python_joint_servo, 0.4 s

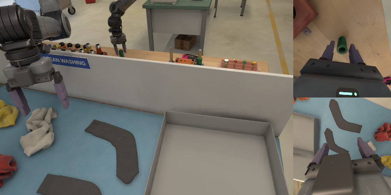R joints 25 -2 -1 92 -6 -103 7, 598 -221 386, 24 0 -97, 0 -100 0, 94. L joints -42 0 -81 56 53 -34 59, -251 -25 60, 0 0 -100, -29 96 0, 47. Torso joints 786. Base. Camera 1017 15 727, -75 6 -66, 16 98 -9
right.servo_j([0.435, -0.027, -0.019, 1.600, -0.103, -1.791, 0.123])
right.gripper.move(0.094)
left.servo_j([-0.733, 0.004, -1.420, 0.973, 0.922, -0.590, 1.027])
left.gripper.move(0.047)
torso.move(0.786)
base.move(0.000, 0.000, 0.000)

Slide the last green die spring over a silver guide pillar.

left.servo_j([-0.734, 0.006, -1.421, 0.976, 0.924, -0.591, 1.024])
left.gripper.move(0.000)
